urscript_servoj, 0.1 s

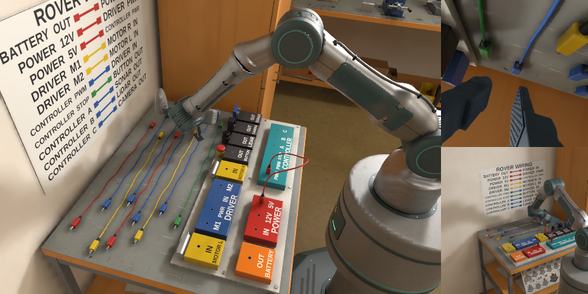R joints 1 55 86 -70 66 136, 649 -228 59, -2 -86 -50, 100 0 -3, 26. Torso joints 53. Base. Camera 391 710 726, 16 -75 -65, -97 -25 5
servoj([0.0224, 0.9662, 1.5062, -1.2277, 1.1601, 2.3710])
rq_move(180)
set_torso([0.053])
set_base([0.000, 0.000, 0.0000])

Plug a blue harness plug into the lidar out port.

servoj([0.0374, 0.9993, 1.4828, -1.2543, 1.1544, 2.4071])
